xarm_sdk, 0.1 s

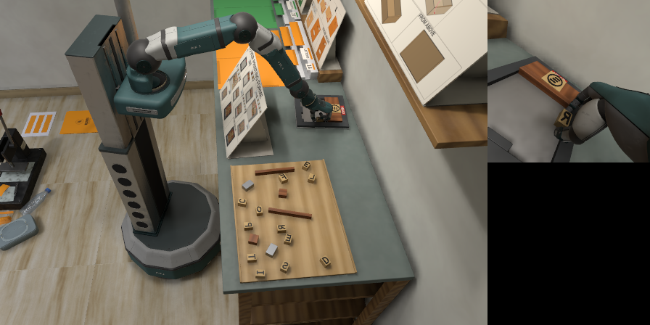R 700 227 27, 0 14 -99, 99 13 2, 20, tips 15 22 125, 15 71 126, 7 43 73. Base. Camera 556 -1000 1172, -10 63 -77, 99 16 0
arm.set_servo_cartesian([700.4, 226.7, 27.5, 178.8, -8.0, 97.5])
arm.set_gripper_position(178)
arm.move_thumb(15.4, 21.9, 124.5)
arm.move_index(15.3, 70.8, 125.6)
arm.move_middle(6.7, 43.4, 73.4)
base.move(0.0, 0.0, 0.0)

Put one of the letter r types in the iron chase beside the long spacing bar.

arm.set_servo_cartesian([700.4, 226.9, 30.9, 179.0, -8.2, 97.5])
arm.set_gripper_position(189)
arm.move_thumb(15.4, 22.1, 124.5)
arm.move_index(15.6, 71.6, 125.8)
arm.move_middle(6.7, 43.5, 73.9)
